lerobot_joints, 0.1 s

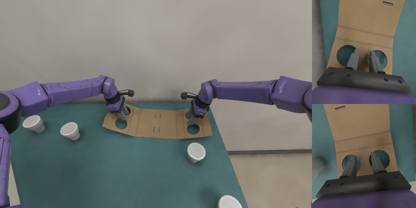R joints 115 27 36 83 123 56 -76, 572 -170 53, 1 24 -97, 100 -5 0, 42. L joints 105 31 51 76 108 68 -84, 590 175 53, -1 -24 -97, -100 6 0, 32. Torso joints 785. Base. Camera 131 1 640, 68 1 -73, 2 -100 0
{"right_j1.pos": 115.1, "right_j2.pos": 27.0, "right_j3.pos": 36.4, "right_j4.pos": 83.2, "right_j5.pos": 123.0, "right_j6.pos": 56.1, "right_j7.pos": -76.4, "right_grip.pos": 44, "left_j1.pos": 105.2, "left_j2.pos": 31.5, "left_j3.pos": 50.9, "left_j4.pos": 75.9, "left_j5.pos": 107.7, "left_j6.pos": 67.6, "left_j7.pos": -83.8, "left_grip.pos": 34, "t1.pos": 784.6, "forward.pos": 0.0, "left.pos": 0.0, "turn_left.pos": 0.0}

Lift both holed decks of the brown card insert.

{"right_j1.pos": 115.0, "right_j2.pos": 26.8, "right_j3.pos": 36.4, "right_j4.pos": 82.9, "right_j5.pos": 123.0, "right_j6.pos": 56.3, "right_j7.pos": -76.4, "right_grip.pos": 44, "left_j1.pos": 105.2, "left_j2.pos": 31.2, "left_j3.pos": 50.8, "left_j4.pos": 75.7, "left_j5.pos": 107.6, "left_j6.pos": 67.7, "left_j7.pos": -83.6, "left_grip.pos": 42, "t1.pos": 784.7, "forward.pos": 0.1, "left.pos": 0.0, "turn_left.pos": 0.0}
